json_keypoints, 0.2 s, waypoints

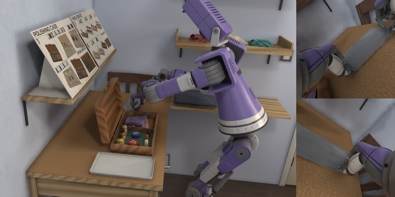R 594 -294 24, 15 1 -99, 99 7 15, 10, tips 15 29 124, 15 65 126, 6 43 74, -10 41 66. L 554 -85 25, 15 -1 -99, -99 7 -15, 11, tips 15 -29 124, 15 -65 125, 6 -44 74, -10 -41 66. Base. Camera -147 1474 826, 34 -85 -39, -92 -39 5
{"right": {"points": [576.1, -295.0, 142.7, 579.0, -295.0, 21.7, 608.8, -293.0, 26.2], "thumb": [15.3, 28.8, 124.4], "index": [15.2, 64.7, 125.6], "middle": [6.5, 43.4, 74.1], "ring": [-9.9, 40.6, 66.1]}, "left": {"points": [536.5, -83.8, 143.2, 539.2, -84.0, 22.3, 569.4, -86.3, 26.8], "thumb": [14.9, -28.5, 124.4], "index": [15.1, -64.5, 125.3], "middle": [6.3, -43.7, 74.1], "ring": [-9.8, -40.6, 66.3]}, "base": [0.0, 0.0, 0.000]}

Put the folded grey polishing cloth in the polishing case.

{"right": {"points": [574.7, -295.8, 142.9, 573.9, -295.5, 21.7, 607.1, -293.3, 26.2], "thumb": [15.3, 27.8, 124.4], "index": [15.2, 66.7, 125.6], "middle": [6.4, 43.1, 73.5], "ring": [-9.9, 40.6, 66.3]}, "left": {"points": [536.2, -83.8, 143.5, 534.6, -83.4, 22.2, 569.6, -86.0, 26.8], "thumb": [14.9, -26.5, 124.4], "index": [15.1, -66.5, 125.3], "middle": [6.3, -43.6, 73.9], "ring": [-9.8, -40.7, 66.3]}, "base": [0.0, -0.1, 0.000]}
